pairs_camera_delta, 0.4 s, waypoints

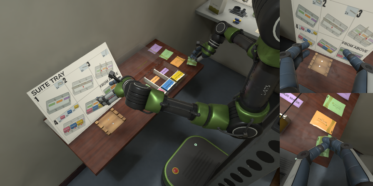R 324 -217 1228, -47 22 86, 16 -93 33, 0, tips 0 0 142, 12 -2 145, -12 12 148. L -141 -6 857, -72 16 67, 37 -73 58, 82, tips 0 50 145, 12 -49 146, -12 -49 147. Base. Camera 895, 2 -62 -79

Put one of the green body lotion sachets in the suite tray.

R: position x=-50 y=-1 z=-58 rotation rx=-0.2 ry=-3.3 rz=+0.1 grip=+1 thumb thumb_x=+0 thumb_y=+20 thumb_z=-12 index index_x=+0 index_y=-19 index_z=-12 middle middle_x=+0 middle_y=-26 middle_z=-14 | L: position x=+0 y=+0 z=+0 grip=-1 thumb thumb_x=+0 thumb_y=+0 thumb_z=+0 index index_x=+0 index_y=+0 index_z=+0 middle middle_x=+0 middle_y=+0 middle_z=+0 | base forward=+0 left=+0 turn_left=+0.0
